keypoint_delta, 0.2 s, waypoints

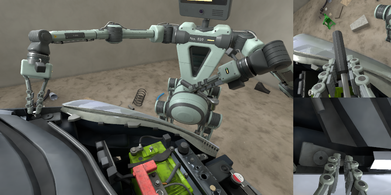R -389 348 433, -13 86 -49, -89 -32 -33, 9. L 188 302 499, -61 67 42, 78 42 46, 19. Camera 1265, 1 57 82, 100 -1 0

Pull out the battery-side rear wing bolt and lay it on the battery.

R500493500492497497508503503 L500500500485491491515507509
